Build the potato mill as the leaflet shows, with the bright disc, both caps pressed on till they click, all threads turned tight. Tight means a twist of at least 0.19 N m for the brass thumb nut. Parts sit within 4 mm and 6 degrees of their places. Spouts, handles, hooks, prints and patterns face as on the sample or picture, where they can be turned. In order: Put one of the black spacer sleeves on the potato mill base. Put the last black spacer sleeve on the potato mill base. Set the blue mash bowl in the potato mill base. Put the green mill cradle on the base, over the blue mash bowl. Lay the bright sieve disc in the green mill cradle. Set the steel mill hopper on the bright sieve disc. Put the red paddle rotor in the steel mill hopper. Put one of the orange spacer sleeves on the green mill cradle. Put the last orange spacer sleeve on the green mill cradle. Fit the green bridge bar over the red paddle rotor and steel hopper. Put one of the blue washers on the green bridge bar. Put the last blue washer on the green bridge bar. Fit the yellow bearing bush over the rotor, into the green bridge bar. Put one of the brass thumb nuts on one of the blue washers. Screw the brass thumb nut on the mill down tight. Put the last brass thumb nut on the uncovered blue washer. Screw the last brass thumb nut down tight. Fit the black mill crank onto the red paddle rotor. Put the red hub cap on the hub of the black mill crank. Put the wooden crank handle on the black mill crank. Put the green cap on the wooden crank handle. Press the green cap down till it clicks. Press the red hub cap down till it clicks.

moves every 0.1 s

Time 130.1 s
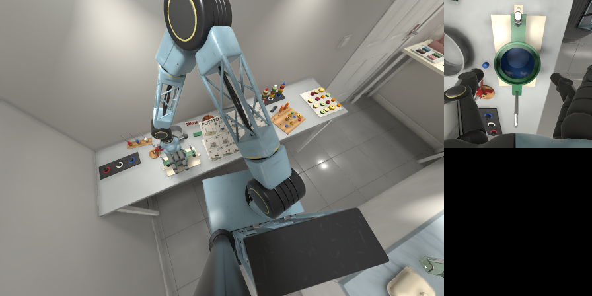C563 R427707350499600501537501407133t500420676i530625657m500576678r470625657e488539352

R501442502500506499500t500507500m500490500
R503442505499506499500t500506500m500489500
R506444511499506500500t500507499m500489500
R511447519499506500500t500507499m500488500
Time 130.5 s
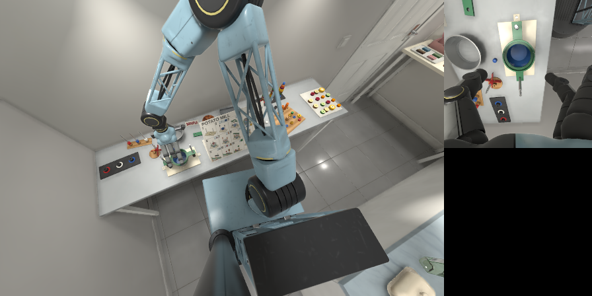C563 R428683352499600501529501404113t500428676i530625657m500564678r470625657e503526346

R516453528499506500500t500508499m500488500
R520462537499506499500t500508500m500488500
R524474545499506499500t500509500m500488500
R526484549500506500500t500509500m500488500
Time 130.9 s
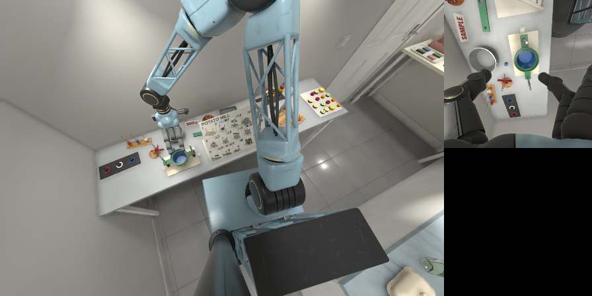C563 R436667365500600500521500402090t500436676i530625657m500550678r470625657e517519343

R528493552500506500500t500510500m500488500
R529500551500506500500t500510500m500488500
R529504552500506500500t500510500m500488500
R529506552500506500500t500510500m500488500
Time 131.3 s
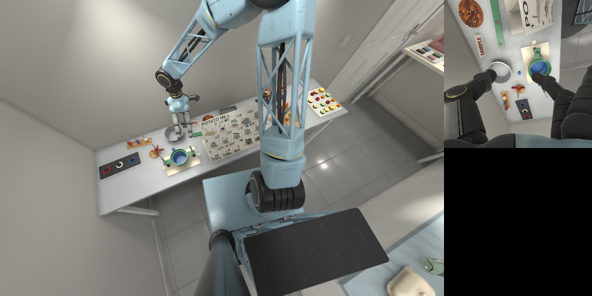C563 R447666385500600499513500401066t500447676i530625657m500536678r470625657e526521348

R528505552500506500500t500510500m500495500
R529506551500506499500t500511500m500495500
R529506551501506499500t500512500
R528506550501506500500t500512500
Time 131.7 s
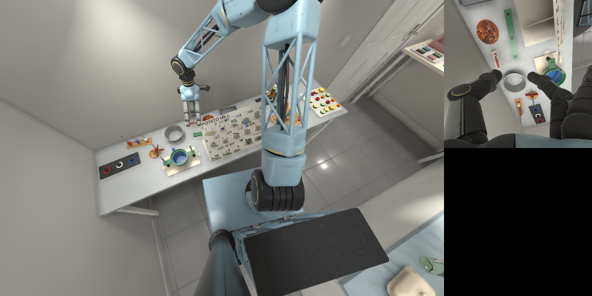C563 R459669406500600499505499400047t500458676i530625657m500528678r470625657e533526356

R530505550501506500500t500512500
R531505549500506500500t500501499m500496499r500499501
R533506548501506500500t500505498i500497503m500489497r500496504
R536507545501506500500t500502500i500500499m500500501r500500501
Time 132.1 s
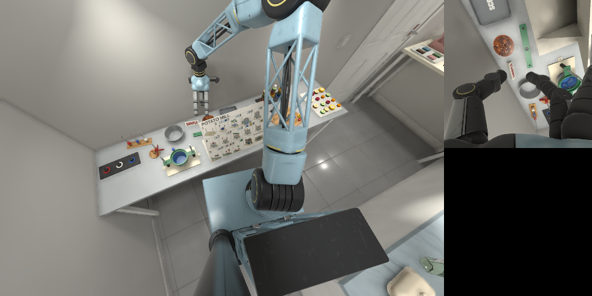C563 R471671426500600499496499400035t500466675i530624657m500524677r470624657e540533363

R540506542501506500500t500502500i500500499m500500501
R542506540500506500500t500507499i500498502m500495498r500498502
R545507537500506500500t500500501i500502499m500503501r500501499
R547507534501506500500m500502500
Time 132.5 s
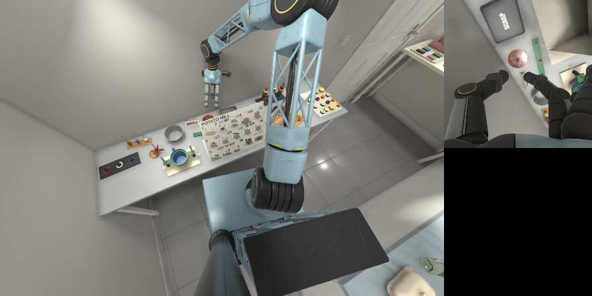C563 R488674442500600498488498401027t500471675i530624658m500521676r470622659e548538369

R549507530501506500500t500500501m500507502
R551506526501505500500
R554507523500506500500
R555507520500506500500
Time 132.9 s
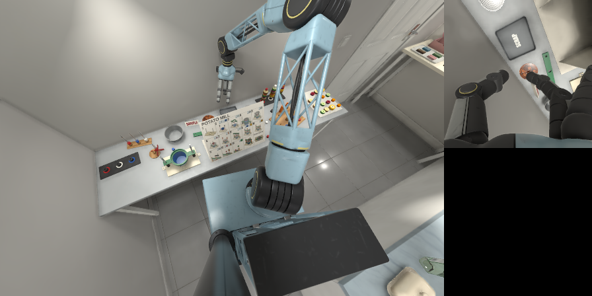C563 R509676453499600499480499402033t500470676i530624658m500527678r470623659e558542371

R555507518500506499500
R554507517500505499500
R554511517500506500500
R554515517500506500500
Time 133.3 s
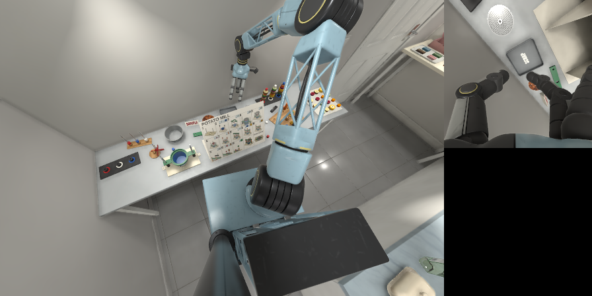C563 R531680460499600498473498404033t500470676i530624658m500527678r470623659e568547372

R552521517501506500500
R547528515501506500500
R542536513500506500500
R535544511500506499500
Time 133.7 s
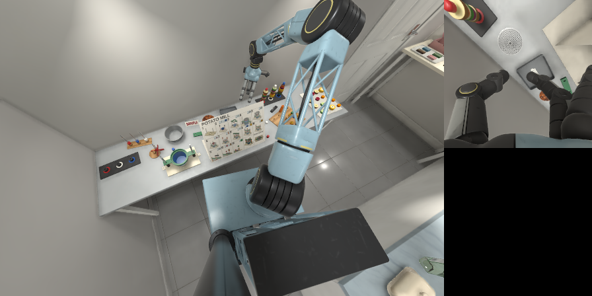C563 R550690466499600498464498407033t500470676i530624658m500527678r470623659e576555376

R527550509500506499500
R518554506501506499500
R511556503501506500500
R506556501501505500500
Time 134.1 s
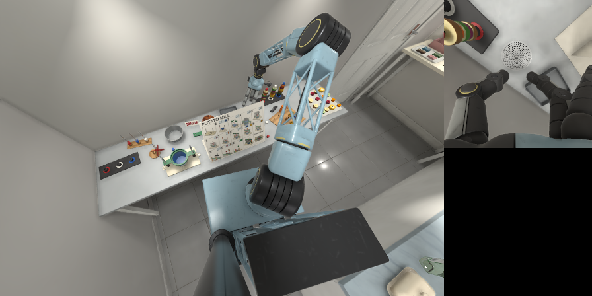C563 R559709469499600498458498409033t500470676i530624658m500527678r470623659e579569383

R501549500500505500500
R499537500
R499522500501502500500
R500509499
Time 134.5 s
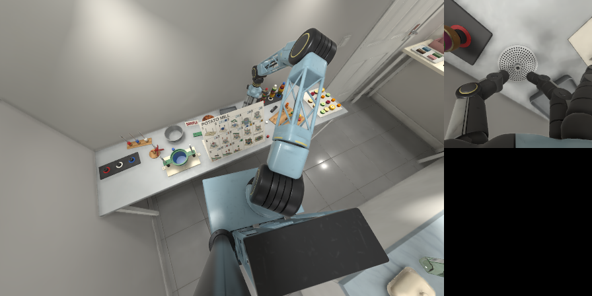C563 R559727469499600498453497412033t500470676i530624658m500527678r470623659e579580387

R500502499
hold
hold
R499505500
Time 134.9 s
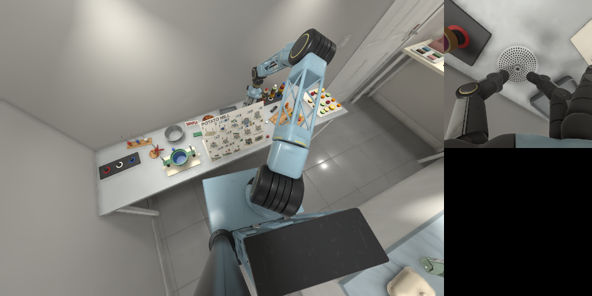C563 R559728469499600499452498412033t500470676i530624658m500527678r470623659e579580387

R498511500
R498519501
R498521502
R499520501
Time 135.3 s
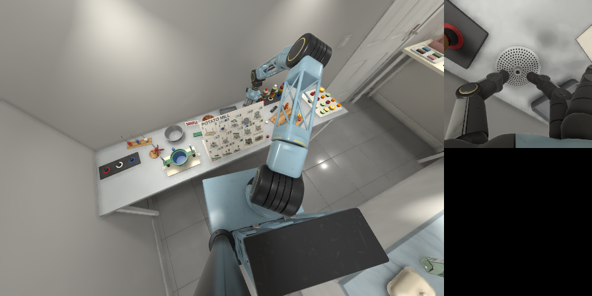C563 R559734469499600498452498412033t500470676i530624658m500527678r470623659e578585389

R499515500
R499508499
hold
hold
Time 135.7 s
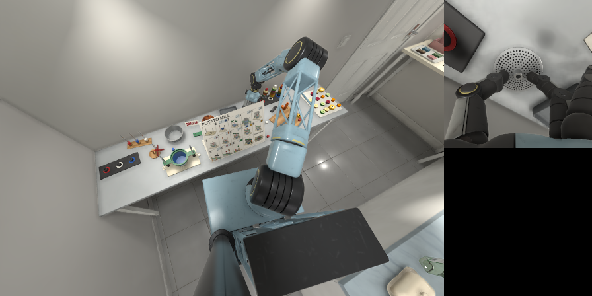C563 R558738470499600499452499412033t500471676i530624658m500527678r470623659e577587390

hold
Rt500503500m500496500
Rt500506500m500493500
Rt500510500m500490500
R500501499499500500500t500511500m500489500
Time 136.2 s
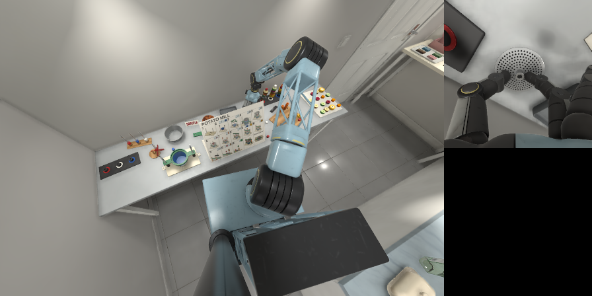C563 R558738470499600499452499412024t500475676i530624658m500522678r470623659e577587390

Rt500504500m500498499
R500502500t500501499i500499501m500494497r500500499
Rt500503497i500495504m500489494r500497503
Rt500506497i500491507m500484493r500493506
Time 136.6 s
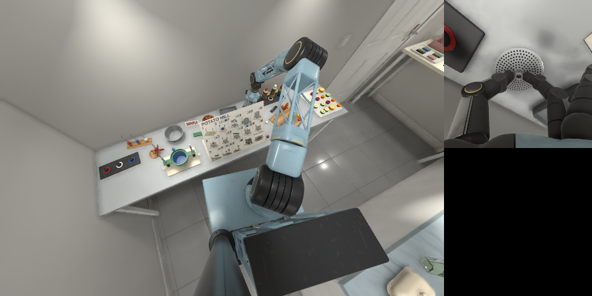C563 R558738470499600499452498412015t500480675i530623659m500518677r470620661e577588391

R500496500i500491507r500492506
R500487500t500508498i500492506m500485495r500491506
R499473500i500492505r500493505
R498460499i500492505m500487495r500492505
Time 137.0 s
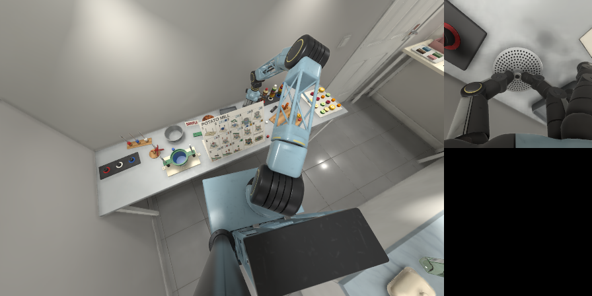C563 R558735469499600498452498412012t500480674i530613666m500515676r470611667e577584389

R495449498t500509497i500492505m500486495r500492505
R492444495500499500500i500492505
R487443491i500492505r500494503
R481445488t500510497i500492504m500485494r500495502
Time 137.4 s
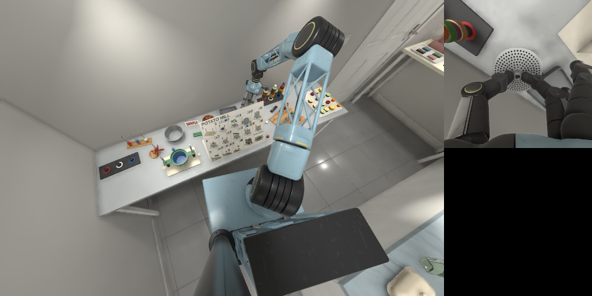C563 R555712468499600499453499412011t500480675i530603673m500515677r470603673e577568383

R474450484499499500500
R468455481r500495502
R462461477499499500500i500497501r500495502
R458466475
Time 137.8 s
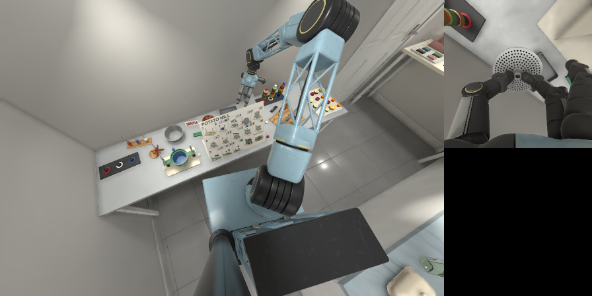C563 R545696461499600499454499411011t500481675i530597675m500515677r470598675e571552375

R455473473499499500500
R454477472
R452480471
R452481471500499500500
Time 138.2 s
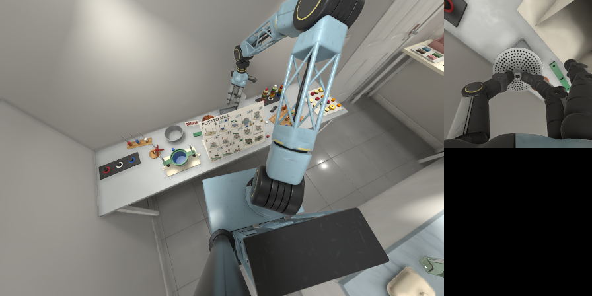C563 R525684449500600499455499411011t500481675i530595676m500515677r470595676e562541369

R452481470
R453481470
R454481469499499501500
R454482468
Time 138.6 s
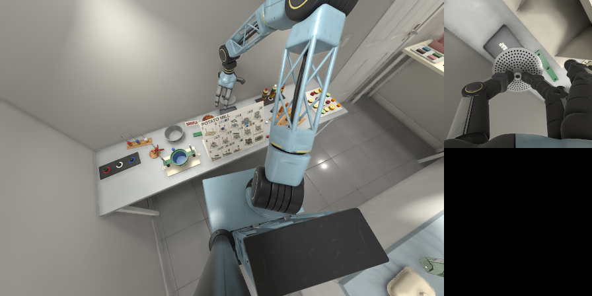C563 R505677437499600499456499410011t500481675i530595676m500515677r470595676e552533363

R455482466499499500500
R456482464499499500500
R457482463
R459482462500499500500
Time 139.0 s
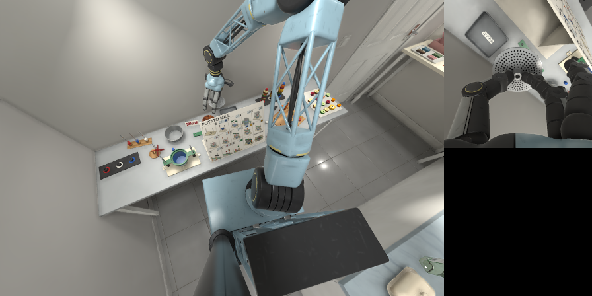C563 R490671425499600499457499410011t500481675i530595676m500515677r470595676e544526356

R461482461500499500500
R461483459
R462483457499499501500
R464483457
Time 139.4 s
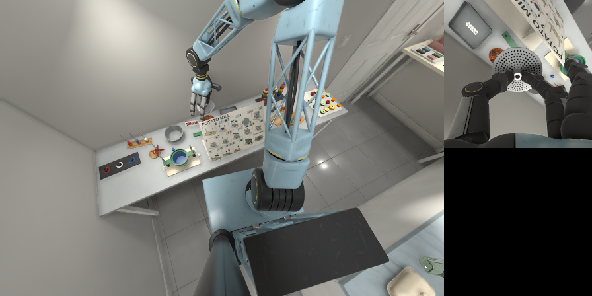C563 R472663407499600499458499409011t500481675i530595676m500515677r470595676e536519346

R465483456499499500500
R465483455499499500500
R465483456
R465484455500499500500
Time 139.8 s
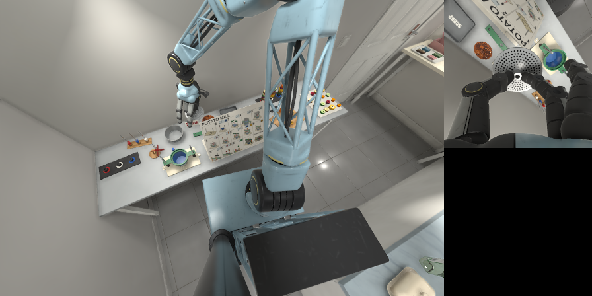C563 R458656389499600499459499409011t500481675i530595676m500515677r470595676e530513337

R465484455500498500500
R465485455
R465489455
R465495455
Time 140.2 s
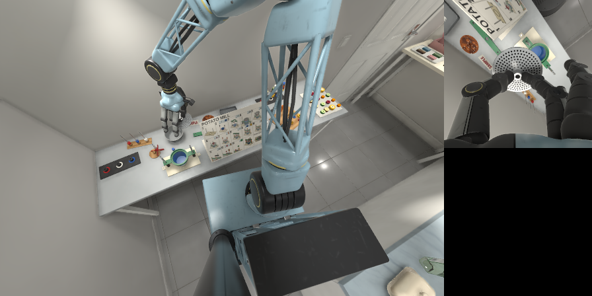C563 R443650371499600500460499408011t500481675i530595676m500515677r470595676e524510328

R466507456499499500500
R468520459
R474534466
R481545475500499501500
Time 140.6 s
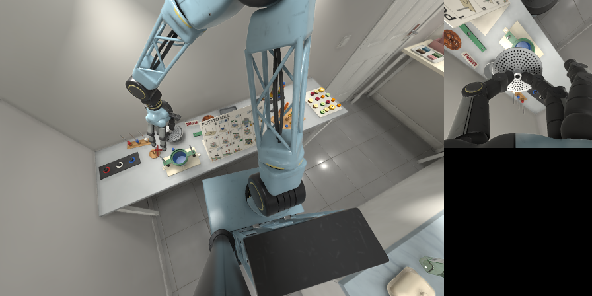C563 R430657354500600499461499408011t500481675i530595676m500515677r470595676e514512329

R488553484
R494557492500499501500
R498558497
R501559500500499501500
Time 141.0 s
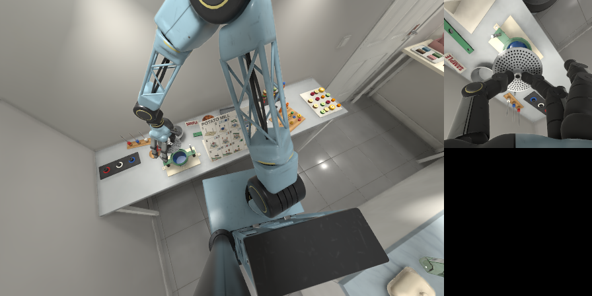C563 R427677350500600499462499408011t500481675i530595676m500515677r470595676e500522339

R501558500500498501500
R501556501
R501548501
R501537501
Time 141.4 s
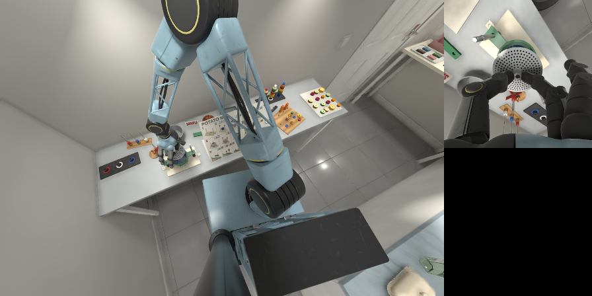C563 R427700350499600498464498407011t500481675i530595676m500515677r470595676e487534346

R501522500
R501509500
hold
hold
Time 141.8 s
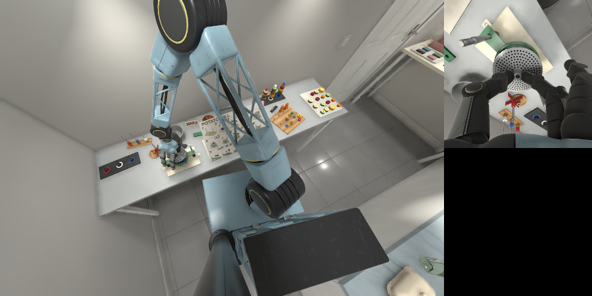C563 R427708350499600499464498407011t500481675i530595676m500515677r470595676e483537347

hold
R500500501
hold
R500500501
hold
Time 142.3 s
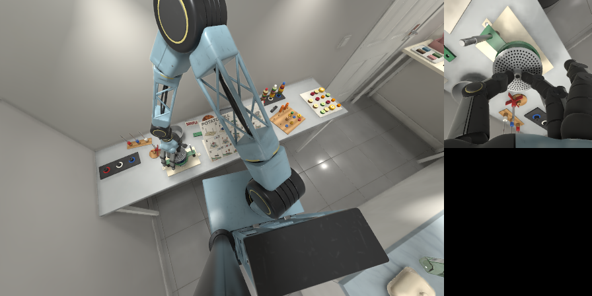C563 R427708350499600499464498407011t500481675i530595676m500515677r470595676e483537347

hold
hold
R500507499501500499500
R499515499501500498500
R499520499501500498500
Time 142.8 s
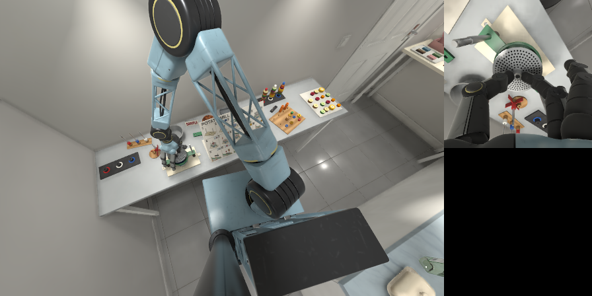C563 R426712350500600500464500407011t500481675i530595676m500515677r470595676e480539347

R500519500
R501514500
R500511500
R500510500
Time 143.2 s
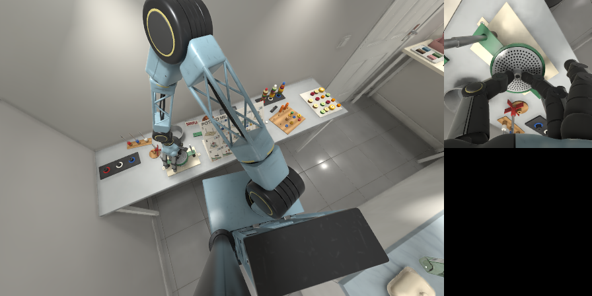C563 R426718350501600500464500407011t500481675i530595676m500515677r470595676e475544348

R500509500
R500505500
hold
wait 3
R501500499
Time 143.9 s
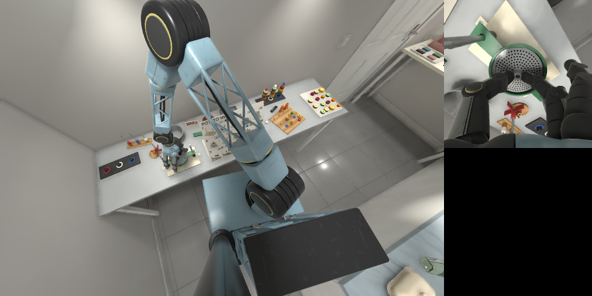C563 R426720350501600500464500407011t500481675i530595676m500515677r470595676e473545348

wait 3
Rt500508497m500489496
Rt500503499m500496499
R500499499t500499500m500501500
hold
Rt500499500
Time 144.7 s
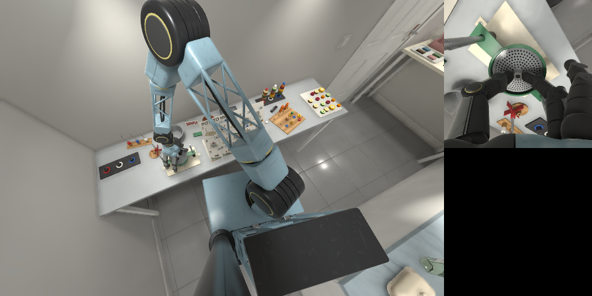C563 R427720350501600500464500407015t500479675i530595676m500517678r470595676e473545347

Rt500499500m500500499
Rt500497500m500503500
Rt500496500m500504500
Rm500503500
Rt500498500i500514493m500503500r500514493
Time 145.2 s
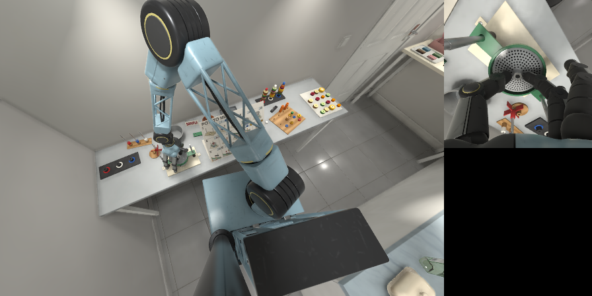C563 R427720350501600500464500407021t500476675i530595676m500520678r470595676e473545347

Ri500520489r500517491
Ri500522486m500502500r500521488
Ri500516489r500516489
Ri500511491r500513490
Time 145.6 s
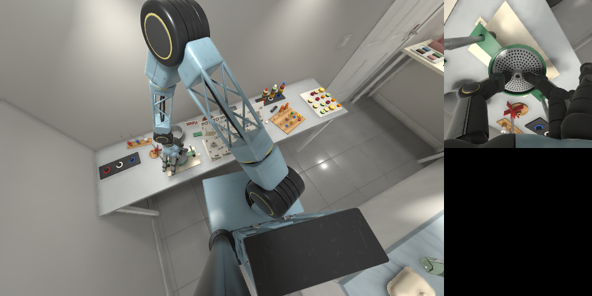C563 R427720350501600500464500407024t500475675i530620661m500523677r470619662e473545347

Ri500507494m500501501
hold
R500495500t500495500i500505496m500505500r500504496
R500486500t500492501i500505496m500507500
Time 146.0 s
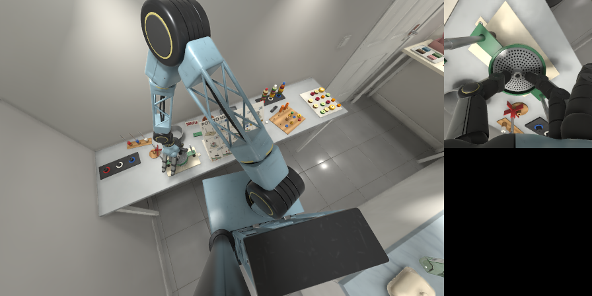C563 R427719349501600500464500407028t500473675i530621661m500525678r470622660e473545347

R500472501t500489501m500510500r500503497
R500459503t500488500i500503497m500512500
R498451508t500487500m500512500r500503497
R496451514t500487500m500512500r500503497e534475496
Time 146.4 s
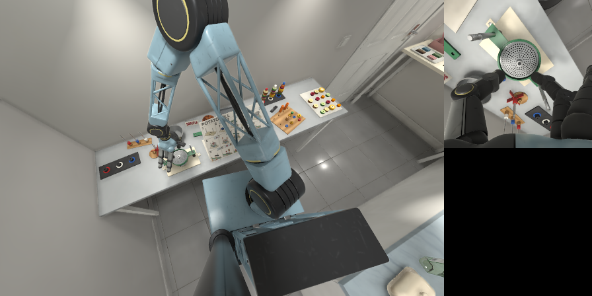C563 R426702352500600501464501407054t500460676i530624657m500538678r470621661e483536346

R492461524t500487500m500512500
R488476534t500487500m500512500r500503497
R485495542t500487500m500512500
R484512547t500487500m500512500
